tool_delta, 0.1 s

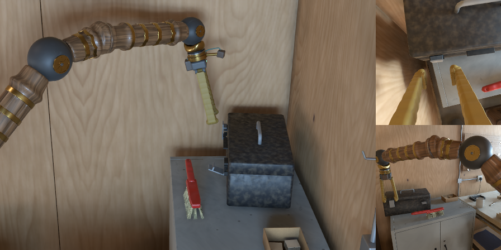R 104 908 2073, 26 97 -2, -5 0 -100, 59. Camera 1089, 1 42 91, 100 -2 0

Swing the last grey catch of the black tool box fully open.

R508501513501500500500
